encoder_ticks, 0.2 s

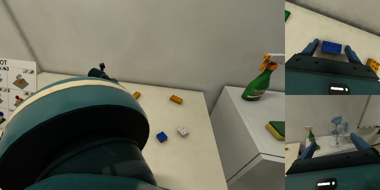R joints 49 63 -4 132 -113 61 11, 457 -237 1160, 89 45 -7, 45 -84 30, 110. L joints -41 34 66 108 -140 68 21, 199 713 768, 38 55 -74, 82 -57 0, 87. Torso joints 255. Base. Head 62 38. Camera 70 76 1195, 37 70 -61, 88 -47 0
2600,2763,2007,3553,765,2739,2175,110,1577,2438,2804,3278,454,2826,2286,87,255,0,0,2048,2753,2480

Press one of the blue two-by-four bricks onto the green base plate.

2600,2763,2007,3553,765,2739,2175,110,1580,2433,2796,3272,449,2816,2284,87,255,0,0,2048,2752,2479
